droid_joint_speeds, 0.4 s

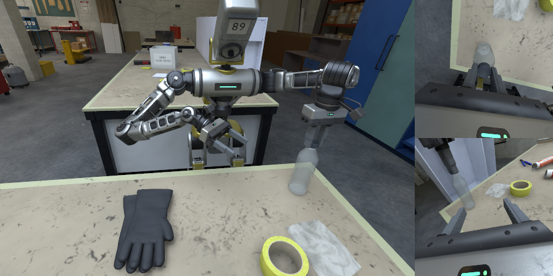R joints 37 46 -47 140 28 -48 -145, 416 -30 162, 66 70 -26, 73 -69 0, 84. L joints 109 38 -92 86 -76 101 -128, 481 190 204, 0 1 -100, 4 -100 -1, 28. Torso joints 419. Camera 953 -222 523, -85 14 -51, 14 99 3

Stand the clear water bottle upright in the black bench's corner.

[0.00, 0.00, 0.00, 0.00, 0.00, 0.00, 0.00, 0.23, -0.03, 0.02, -0.01, 0.02, -0.02, -0.03, 0.00, 0.83, 0.000]
